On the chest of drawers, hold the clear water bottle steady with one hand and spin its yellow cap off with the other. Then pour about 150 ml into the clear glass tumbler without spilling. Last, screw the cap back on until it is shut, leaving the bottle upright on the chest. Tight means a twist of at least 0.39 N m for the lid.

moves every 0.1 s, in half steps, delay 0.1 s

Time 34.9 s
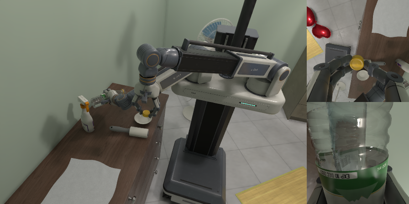C538 R436680492443538573474407527000t500492641i512499641m488499640e492647457 L500630395500600500401500515020t500519644i512480646m488483646e523573407

Lt500467482i500532484m500527486
R504494501498500501500
hold
R502494501
R502494501499500502500
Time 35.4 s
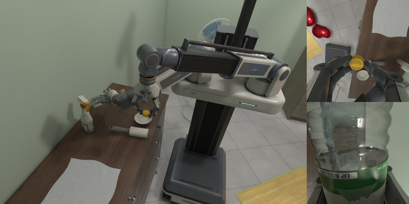C538 R436680492443538573475407528000t500492641i512499641m488499640e492646457 L500630395500600500401500515020t500519644i512480646m488483646e523573407

hold
R502494501498500501500
R502494499498500501500
R504494501498500501500
R504494501498500501500
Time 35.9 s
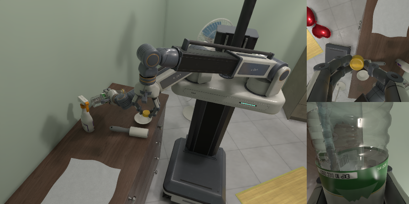C538 R436680492442538573476407529000t500492641i512499641m488499640e492646457 L500630395500600500401500515020t500519644i512480646m488483646e523573407

hold
R502494499498500501500
R502494499497500503500
R502494501
R504494501
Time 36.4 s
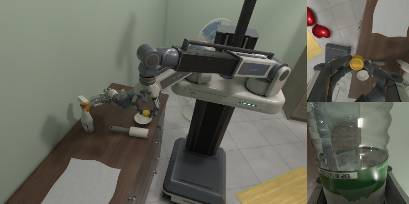C538 R436679492442538572478407531000t500492641i512499641m488499640e493646457 L500630395500600500401500515020t500519644i512480646m488483646e523573407

R504494501499500502500
hold
R502494501498500501500
R502492501498500501500
R502492501498500501500
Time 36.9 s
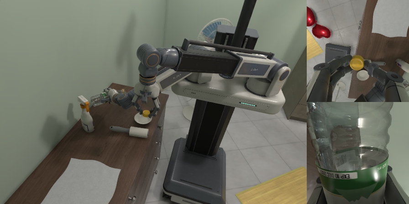C538 R436679492441538572479407531000t500492641i512499641m488499640e493645458 L500630395500600500401500515020t500519644i512480646m488483646e523573407

R504494501498500501500
hold
R502494501499500502500
R502494499497500503500
hold
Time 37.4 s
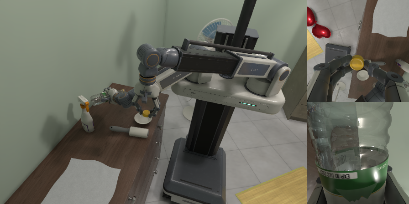C538 R436678492441537571480407532000t500492641i512499641m488499640e493645458 L500630395500600500401500515020t500519644i512480646m488483646e523573407

R504494501
R502494501
R502498501500500500500
R502502501503500497500
R502506501507500492500
